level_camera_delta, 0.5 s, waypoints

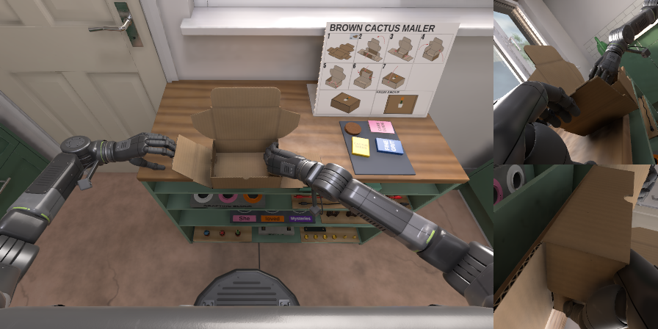R 95 578 418, -1 52 86, -100 0 0, 0, tips 16 40 124, 23 52 125, 5 53 124, -12 53 121, -27 50 109. L -235 552 380, 70 71 10, -70 71 -11, 58, tips 15 -10 124, 21 -84 125, 4 -83 125, -13 -84 122, -27 -86 109. Base. Head 0 55. Camera 1400, 0 83 55, 100 0 0

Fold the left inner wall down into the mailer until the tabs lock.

R500504500500500500500t505539477i496474485m500490495r501496499l500500500 L520479496500503506501t500500500i500501500m500499500r500499500l500499500 B500500500
